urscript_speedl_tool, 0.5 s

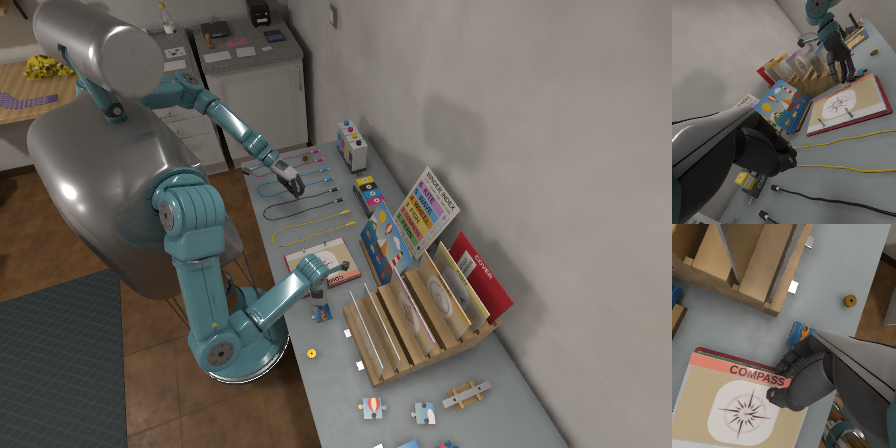R -32 966 474, 3 69 72, -2 72 -69, 27, tips 15 26 124, 21 67 126, 4 68 125. L -132 899 795, 32 93 -19, -80 37 47, 0, tips 14 -39 124, 21 -48 125, 4 -49 125. Base. Camera 1020, 1 80 59, 100 -1 0

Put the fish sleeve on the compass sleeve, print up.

speedl(in_tool([0.082, -0.135, -0.102, -0.16, -0.03, -0.61]), a=5) # right
rq_move(184) # right
set_thumb([0.000, 0.000, 0.000]) # right
set_index([0.000, 0.000, 0.000]) # right
set_middle([0.000, 0.000, 0.000]) # right
speedl(in_tool([0.000, 0.000, 0.000, 0.00, 0.00, 0.00]), a=5) # left
rq_move(255) # left
set_thumb([0.000, 0.000, 0.000]) # left
set_index([0.002, 0.000, 0.000]) # left
set_middle([0.000, 0.000, 0.000]) # left
set_base([0.000, 0.000, 0.000])
